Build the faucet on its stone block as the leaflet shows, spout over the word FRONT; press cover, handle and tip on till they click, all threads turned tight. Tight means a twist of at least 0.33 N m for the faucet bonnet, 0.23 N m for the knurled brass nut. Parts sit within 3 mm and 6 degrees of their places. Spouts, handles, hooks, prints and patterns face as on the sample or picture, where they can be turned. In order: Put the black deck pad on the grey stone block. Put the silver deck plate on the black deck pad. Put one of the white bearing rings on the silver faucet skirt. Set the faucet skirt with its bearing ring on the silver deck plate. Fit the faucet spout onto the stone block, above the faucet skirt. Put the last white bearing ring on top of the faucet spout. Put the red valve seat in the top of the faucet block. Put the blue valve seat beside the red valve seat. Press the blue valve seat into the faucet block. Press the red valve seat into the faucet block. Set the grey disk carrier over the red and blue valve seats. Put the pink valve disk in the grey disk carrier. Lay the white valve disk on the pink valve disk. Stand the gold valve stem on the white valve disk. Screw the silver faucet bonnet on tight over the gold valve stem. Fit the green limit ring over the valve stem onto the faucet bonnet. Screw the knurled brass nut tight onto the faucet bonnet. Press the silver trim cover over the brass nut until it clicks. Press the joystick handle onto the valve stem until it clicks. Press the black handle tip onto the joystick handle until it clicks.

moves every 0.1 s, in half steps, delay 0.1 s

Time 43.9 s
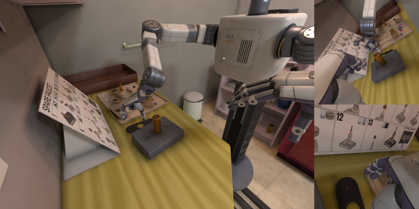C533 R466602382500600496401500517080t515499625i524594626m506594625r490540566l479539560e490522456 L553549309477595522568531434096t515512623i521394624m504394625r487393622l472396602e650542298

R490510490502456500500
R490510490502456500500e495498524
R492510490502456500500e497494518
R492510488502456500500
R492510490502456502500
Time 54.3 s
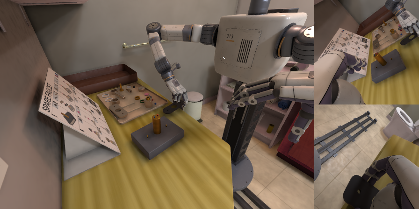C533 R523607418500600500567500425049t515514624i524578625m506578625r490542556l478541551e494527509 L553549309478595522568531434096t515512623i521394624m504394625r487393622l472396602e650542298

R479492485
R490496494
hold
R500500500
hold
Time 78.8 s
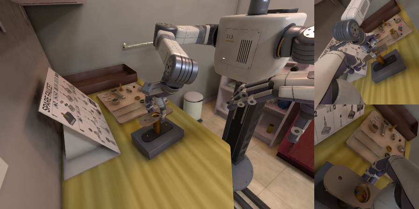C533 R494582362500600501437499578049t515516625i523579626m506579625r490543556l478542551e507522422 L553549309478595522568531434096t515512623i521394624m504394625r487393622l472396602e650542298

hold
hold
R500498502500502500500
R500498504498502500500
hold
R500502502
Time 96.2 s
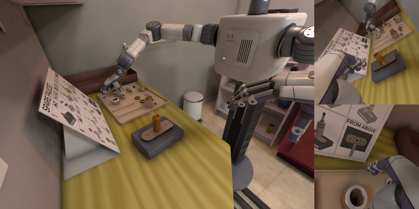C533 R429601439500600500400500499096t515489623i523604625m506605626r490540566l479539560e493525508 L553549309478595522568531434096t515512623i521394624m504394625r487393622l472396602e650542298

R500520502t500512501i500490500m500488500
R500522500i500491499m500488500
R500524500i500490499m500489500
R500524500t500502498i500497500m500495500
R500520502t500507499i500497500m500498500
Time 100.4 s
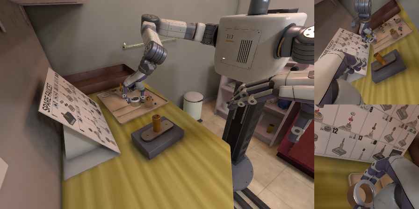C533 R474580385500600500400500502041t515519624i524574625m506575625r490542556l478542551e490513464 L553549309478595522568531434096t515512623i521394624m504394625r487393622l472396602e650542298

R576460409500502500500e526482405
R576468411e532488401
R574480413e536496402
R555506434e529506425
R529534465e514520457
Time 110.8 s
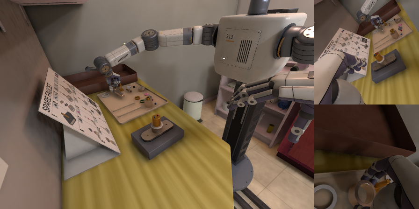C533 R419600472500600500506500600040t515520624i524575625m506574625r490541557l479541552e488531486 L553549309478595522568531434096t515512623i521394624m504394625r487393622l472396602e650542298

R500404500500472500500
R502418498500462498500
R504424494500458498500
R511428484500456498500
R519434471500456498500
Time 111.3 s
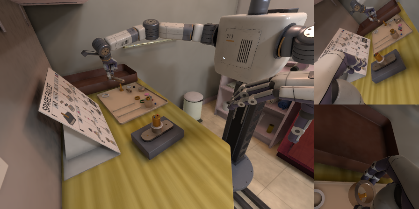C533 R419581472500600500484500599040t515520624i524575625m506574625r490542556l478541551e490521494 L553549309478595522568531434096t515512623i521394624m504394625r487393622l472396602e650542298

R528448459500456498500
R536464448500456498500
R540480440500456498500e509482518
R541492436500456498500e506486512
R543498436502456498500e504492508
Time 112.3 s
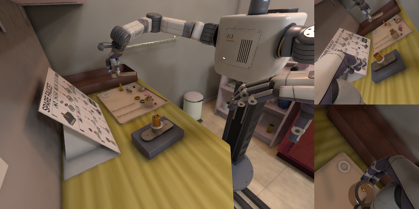C533 R436570447502600503422500562040t515520624i524575625m506574625r490542556l478541551e494513503 L553549309478595522568531434096t515512623i521394624m504394625r487393622l472396602e650542298

R543500436500456498500
R543502436502456498500
R543502436502456498500
R543502436502456498500e497494486
R543502436500456500500e497492486
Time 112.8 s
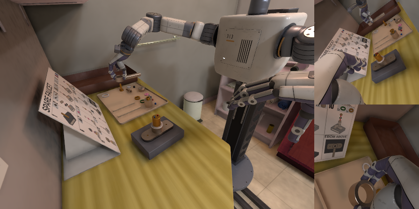C533 R446570431502600504405500530040t515520624i524575625m506574625r490542556l478541551e493512501 L553549309478595522568531434096t515512623i521394624m504394625r487393622l472396602e650542298

R543502436500456500500e497492484
R543500438500456498500
R543502436502456498500
R543500436502456498500
R543502436502456500500
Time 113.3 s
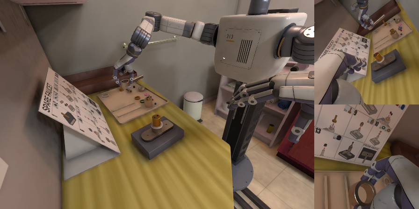C533 R456571416501600506400501494040t515520624i524575625m506574625r490542556l478541551e492511497 L553549309478595522568531434096t515512623i521394624m504394625r487393622l472396602e650542298

R545502438500456500500e495498476
R543502438500456500500e497492474
R543500438500456500500
R543502438502456500500
R543502436502456500500
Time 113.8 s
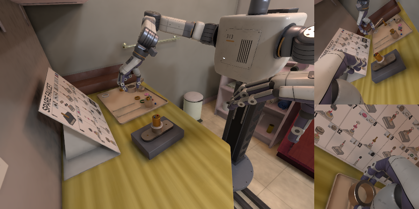C533 R466572401498600507409501459040t515520624i524575625m506574625r490542556l478541551e491510491 L553549309478595522568531434096t515512623i521394624m504394625r487393622l472396602e650542298

R543502436502456500500
R543500436500456500500
R543502438500456500500e497500464
R543502438500456500500e498496460
R543502438502456500500
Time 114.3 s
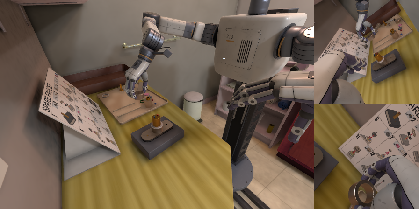C533 R477572386496600507430502429040t515520624i524575625m506574625r490542556l478541551e490511483 L553549309478595522568531434096t515512623i521394624m504394625r487393622l472396602e650542298

R545500438500456500500
R543500436500456500500
R543502436500456502500
R543504438500456502500
R542512442500458502500e502510450
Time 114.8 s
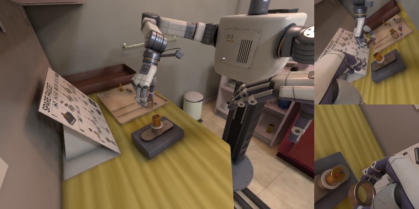C533 R487573371493600505460502409040t515520624i524575625m506574625r490542556l478541551e489512473 L553549309478595522568531434096t515512623i521394624m504394625r487393622l472396602e650542298

R536520448500462500500
R523530467500476500500
R511532486
R502522500500498500500
hold
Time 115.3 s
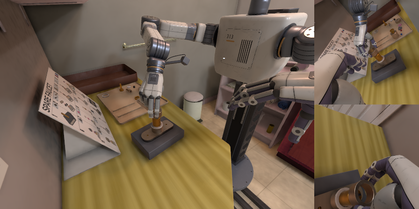C533 R494578361491600504484502401040t515520624i524575625m506574625r490542556l478541551e489516464 L553549309478595522568531434096t515512623i521394624m504394625r487393622l472396602e650542298

R500500500t504532490i498483496m500485495r500501499l500501500
hold
hold
R500498502500502498500
R500498504498502492500
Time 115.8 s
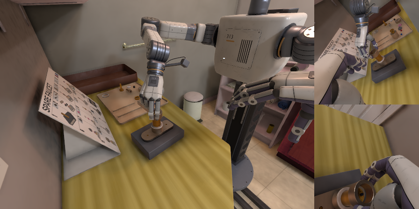C533 R494580361491600503484502401040t516520624i525575625m506574625r490543556l478542551e489517464 L553549309478595522568531434096t515512623i521394624m504394625r487393622l472396602e650542298

R500500504496502490500
R498502502
R498506502
R500506500
R502506500
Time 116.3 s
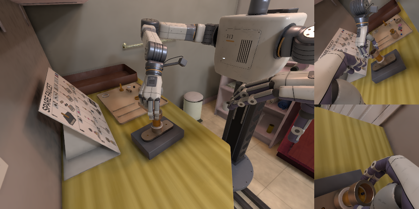C533 R494581361496600501483501401040t516520624i525575625m506574625r490543556l478542551e489519466 L553549309478595522568531434096t515512623i521394624m504394625r487393622l472396602e650542298

R502504500
hold
R500500500
hold
R500500500
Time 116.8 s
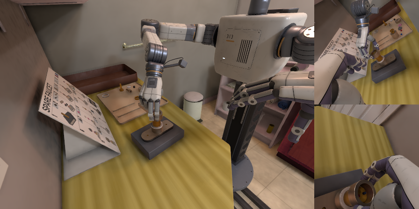C533 R494581361496600502483501401040t516520624i525575625m506574625r490543556l478542551e489519466 L553549309478595522568531434096t515512623i521394624m504394625r487393622l472396602e650542298

R500512500
R500526500
R500540502
R500550502e500516490
R500554500t503533489
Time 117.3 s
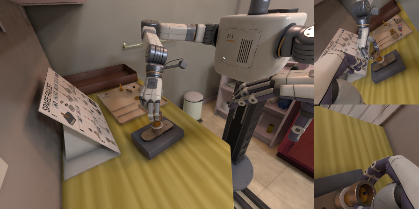C533 R494583361495600500483500401040t515519624i525574625m506574625r490543556l478542551e488521466 L553549309477595522568531434096t515512623i521394624m504394625r487393622l472396602e650542298

R500546500
R500536502
hold
R498520502
Rt505534489m499486496
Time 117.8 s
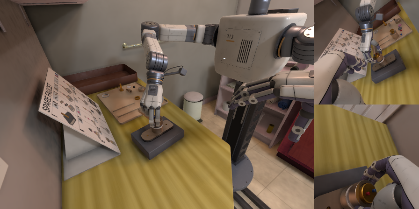C533 R494589361496600501483500401040t514519624i525574625m506574625r490543556l478542551e488523465 L553549309477595522568531434096t515512623i521394624m504394625r487393622l472396602e650542298

hold
R498520502
R498526502
R498526502
hold
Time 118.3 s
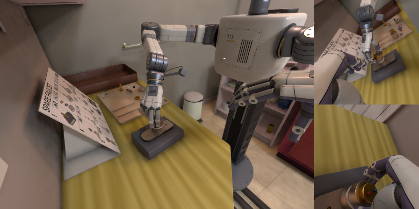C533 R494590361496600500483500401040t514520624i524574625m505574625r490543556l478542551e488523465 L553549309477595522568531434096t515512623i521394624m504394625r487393622l472396602e650542298

hold
R498520502
hold
Rt504526494i498487498m501489498
R498510502t501509499i499496500m500496500
R498500502t500499500i500501500m500501500
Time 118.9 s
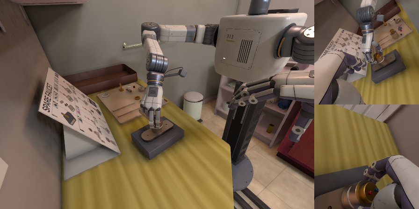C533 R494590361496600501483500401040t515520624i524574625m506574625r490543556l478542551e488524465 L553549309477595522568531434096t515512623i521394624m504394625r487393622l472396602e650542298

R498498502t500497500i500503500m499503500
R498494502t500495500i500504500m500504500
R500472502t500492500i500507500m500507500r500498504l501498503
R498446504500504500500t500495500i499505500m501504500r500499504l500499503
R485426519500516500500t500498500i499501500r500498507l501498505
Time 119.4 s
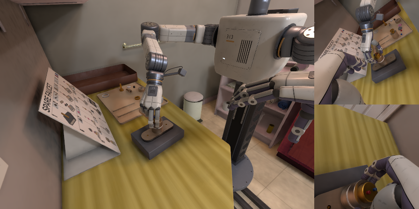C533 R494589362496600502483501401051t515514624i524580625m505580625r490542557l478541552e488523465 L553549309478595522568531434096t515512623i521394624m504394625r487393622l472396602e650542298

R471426533500526500500l500499503e503454534
R475448529500522498500t500501500i500499500r500500503
Rr500500502l500500502
R498498502r500500502
Rr500500502
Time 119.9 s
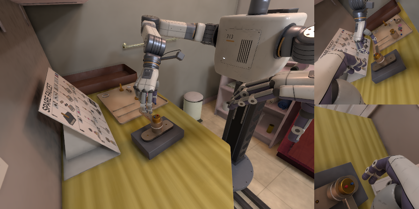C533 R490575367497600502470501405055t515512624i524581625m506582625r490541564l478539557e489515471 L553549309477595522568531434096t515512623i521394624m504394625r487393622l472396602e650542298

Rl501500502
Rr500500501
hold
Rt500498501i499504501m500495498
Rt500490501i497512501m499482489
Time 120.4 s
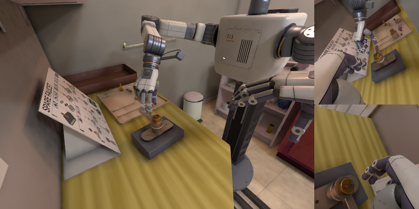C533 R490575366497600502470501405055t515512624i524581625m506581625r490540566l479539560e489515470 L553549309477595522568531434096t515512623i521394624m504394625r487393622l472396602e650542298

Rt500482500i494519500m499469472
Rt501480498i494518497m500470461
Rt501486498i495511497m501483464
Rm501494479
hold
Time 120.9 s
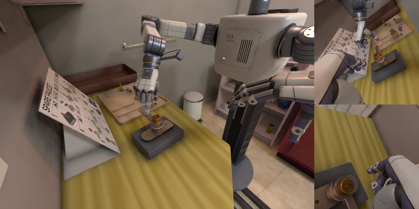C533 R490575366497600502470501405070t515489623i516603625m506544580r490540566l479539560e489515470 L553549309477595522568531434096t515512623i521394624m504394625r487393622l472396602e650542298

Rm500500497
R496502504t499505501i499495501
R481506523500508500500t499511501i499488501m500500499
R462514544500518500500t500514501i500488501
R441522569500530500500t500512497i500493498
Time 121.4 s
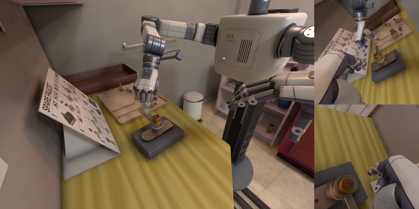C533 R489575367497600502469501405062t515494624i515597626m506544575r490540566l479539560e489515472 L553549309477595522568531434096t515512623i521394624m504394625r487393622l472396602e650542298

R425528585500536500500t500511491i500492489e499512572
R420530593500538500500t500512483i500489483e503510578
R418530595500538500500t501510494i500494497e507510576
R420530595498538500500t500510498i501491498m500500497r500500498l500500498e509516572
R418530594498540500500t500501497i501499496m501500500r500499500l500499500e511516570
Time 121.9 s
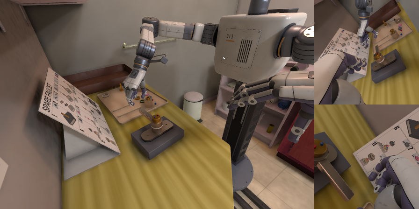C533 R472582387498600502444501417033t516515612i515580614m506544574r490540566l479539560e489518488 L553549309478595522568531434096t515512623i521394624m504394625r487393622l472396602e650542298

R418532595500540498500t500505496i501494495m500500499r500500499l500500499
R418532595500540498500t500511496i501489496m500500497r500500497l500500498
R420530593500538500500t500497497i500503497m500500501r500500501l500500501
R420530593500540500500t500498500i500501497m500500501r500500501l501500500e514516547
R418530594500540500500t500491499i499509498m500500503r500500502l501500502e511512536
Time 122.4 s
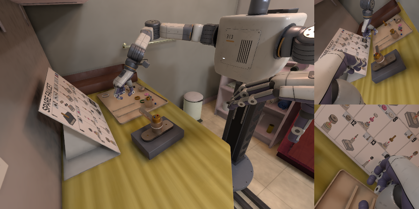C533 R453589409500600502420501439018t516524609i517570610m506544572r490540564l478539558e492523503 L553549309477595522568531434096t515512623i521394624m504394625r487393622l472396602e650542298

R418530593500540500500e511510532
R418532595500538502500l500500501e511512530
R418530593498538502500i500501500
R418530595498540502500
R420530593498540500500
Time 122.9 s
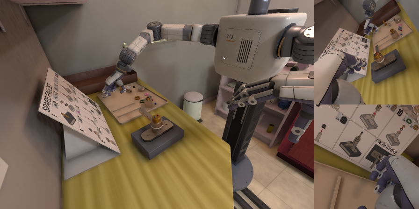C533 R433596432500600501405500468031t516515608i516579608m506544574r490540566l479539560e494526511 L553549309477595522568531434096t515512623i521394624m504394625r487393622l472396602e650542298

R420532595500540500500
R420532593500538500500e498510494
R420532591500538502500
R422532589500538502500
R437536573500532502500
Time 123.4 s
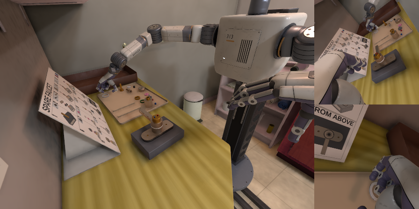C533 R414604454500600500400500500031t516515608i516579608m506544574r490540566l479539560e495530511 L553549309477595522568531434096t515512623i521394624m504394625r487393622l472396602e650542298

R458534548500522500500
R479524525
R492510508500504502500
hold
hold
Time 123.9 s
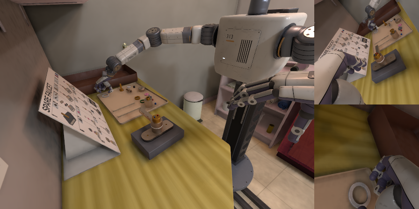C533 R405610465500600500401500516031t516515608i516579608m506544574r490540566l479539560e493534508 L553549309478595522568531434096t515512623i521394624m504394625r487393622l472396602e650542298

hold
R500504498
R500508498
R500512498500500498500
R500512500
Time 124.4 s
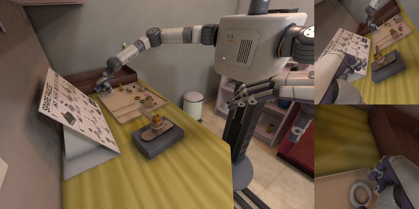C533 R405611465499600500401499516031t516515608i516579608m506544574r490540566l479539560e493534507 L553549309478595522568531434096t515512623i521394624m504394625r487393622l472396602e650542298

R500512500
R500512502
R500512500
R500514500
R500514498
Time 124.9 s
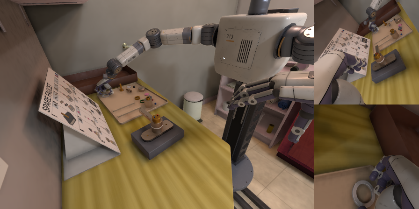C533 R405614465500600500401500516031t516515608i516579608m506544574r490540566l479539560e493536506 L553549309478595522568531434096t515512623i521394624m504394625r487393622l472396602e650542298

R500514500
hold
R500504500
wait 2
Rt501505499i501495500
hold
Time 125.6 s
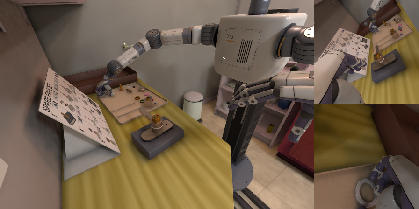C533 R405616465500600500401500516031t516515607i516579608m506544574r490540566l479539560e493537506 L553549309477595522568531434096t515512623i521394624m504394625r487393622l472396602e650542298

hold
Rt500501499i500499499
Rt500503499i500496499m500500499r500500499l500500499
Rt500504499m500500497r500500497l500500497
hold
Rm500500497r500500497l501500497
Rm500500497r500501497l501501498
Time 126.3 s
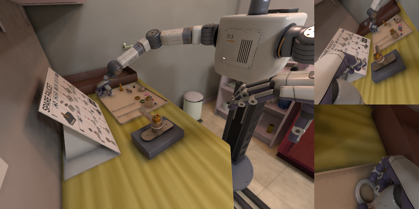C533 R405616465500600500401500516026t516519606i516576607m506544572r490540564l478539557e493537506 L553549309477595522568531434096t515512623i521394624m504394625r487393622l472396602e650542298

Rm500500497
hold
hold
R498492500
R500482500
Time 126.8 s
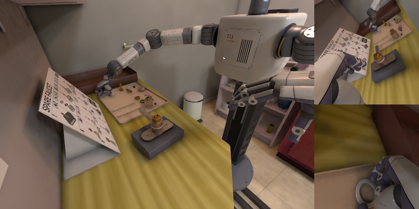C533 R405616465500600500401500516026t516519607i516576607m506544568r490541561l479540555e493537506 L553549309477595522568531434096t515512623i521394624m504394625r487393622l472396602e650542298

R513466485500496500500e502478512
R531454465500492500500t500504499i501495498m500500498r500501498l500501499e505470516
R554452440500488500500e503468516
R569460421500486500500t500506499i501493498m500500497r500501498l500500498
R578470411498484500500m500500497r500501498l500500498
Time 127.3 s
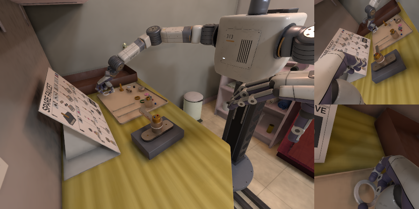C533 R411607457500600500401500511026t516519606i516575607m506544567r490542559l479541554e493532509 L553549309477595522568531434096t515512623i521394624m504394625r487393622l472396602e650542298

R580474407498484498500
R580472407498484498500m500501498r499501498l500501498e496484488
R580472405498482498500e493482482
R580472407498482500500e491480474
R580472407498482500500
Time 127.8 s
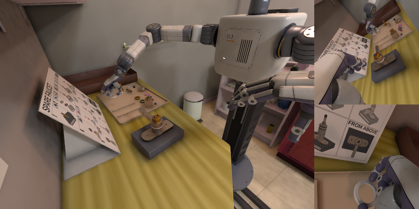C533 R432600433500600498400500496026t516519607i516575607m506545563r490543557l478542551e493527507 L553549309478595522568531434096t515512623i521394624m504394625r487393622l472396602e650542298

R582474407498484498500
R580474407498484498500
R580474407498484498500e486488451
R580474409498482500500e488484448
R580472407498484500500e488482440
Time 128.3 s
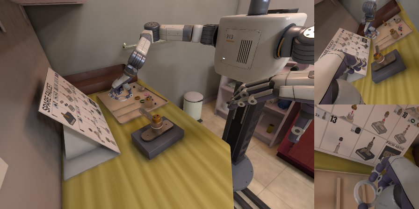C533 R450594413500600497401500484026t516519607i516575607m506545563r490543557l478542551e490525499 L553549309478595522568531434096t515512623i521394624m504394625r487393622l472396602e650542298

R580474409500484498500e489482436
R580470405498482498500
R578474407498482498500
R580472407498482498500
R580474409498484498500e499486420
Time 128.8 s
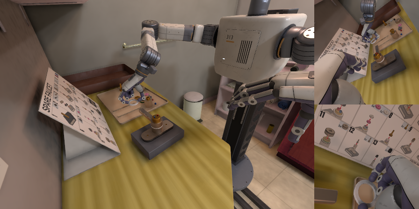C533 R469587391502600496405500470026t516519607i516575607m506545563r490543557l478542551e488522484 L553549309478595522568531434096t515512623i521394624m504394625r487393622l472396602e650542298

R580472409498484500500e503482418
R580472407498484500500e508480412
R582474405498482500500e512488409
R578480407498484498500e516490411
R557502432498488498500
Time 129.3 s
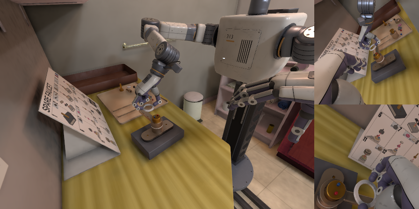C533 R488581368502600495410500457026t516519607i516575607m506545563r490543557l478542551e489518464 L553549309478595522568531434096t515512623i521394624m504394625r487393622l472396602e650542298

R532528463
R511532488
R502518498500498500500
hold
hold
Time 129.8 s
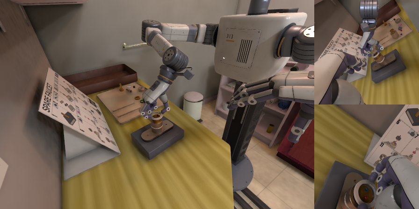C533 R494585361503600495412500453026t516519607i516575607m506545563r490543557l478542551e491520454 L553549309478595522568531434096t515512623i521394624m504394625r487393622l472396602e650542298

hold
R500500500498500500500
R498500502494500498500
R498502502492500496500
R500504502494500496500
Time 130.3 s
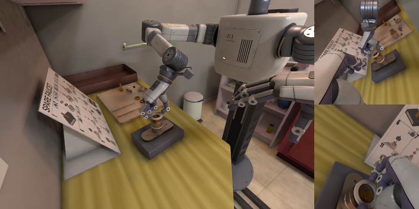C533 R494585361504600493412500453026t516519607i516575607m506545563r490543557l478542551e491520455 L553549309477595522568531434096t515512623i521394624m504394625r487393622l472396602e650542298

R502506500
R500508500
R500510500
R500512500
R500512500
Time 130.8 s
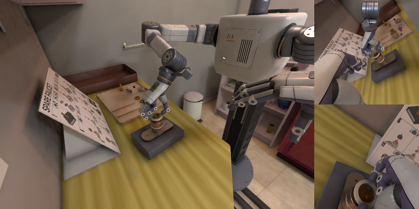C533 R494587361505599491412500453026t516519607i516575607m506545563r490543557l478542551e490522456 L553549309478595522568531434096t515512623i521394624m504394625r487393622l472396602e650542298

R500510500
R500510500
R500510500
R500510500
hold
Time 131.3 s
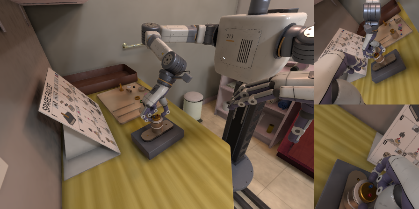C533 R494589361505599491412500453026t516519607i516575607m506545563r490543557l478542551e490524456 L553549309478595522568531434096t515512623i521394624m504394625r487393622l472396602e650542298

hold
Ri501495499r500500499
R500500500t500502500i500498500
Rt500499500i500501500r500500501
R500496500t500497501i500503500r500500501
R498474506t499497501
R499454518m500499504r500500502l500499501e499468520
R494460554502500502500t500499500m500500506r500500504l501498505e492470554
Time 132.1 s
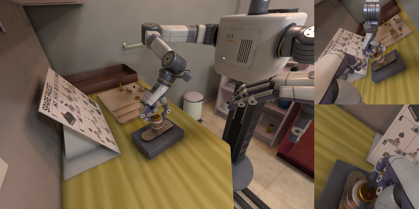C533 R494587362505599491412500453030t516516608i516578607m506545563r490543557l478542551e490523456 L553549309478595522568531434096t515512623i521394624m504394625r487393622l472396602e650542298

R490488593t500499500i499501501m500500506r500500504l500499504e489482583
R487512619504498502500m500500506r500498505l500499502e488498609
R485522623504498502500m500499505l500500502e493504616
R487528625504498502500r500500502e501512616
R487528621504498502500m500500502r500500502e509510616
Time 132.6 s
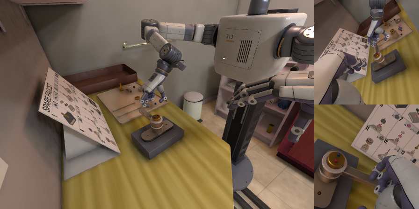C533 R491586385503600493412499452031t516515608i516579608m506544573r490541564l478540556e488520476 L553549309477595522568531434096t515512623i521394624m504394625r487393622l472396602e650542298

R489528621504498502500l500500502
R487526621504498502500
R487528621504498502500r500499501
R487530621506498502500l501500501
R487530621e557518622
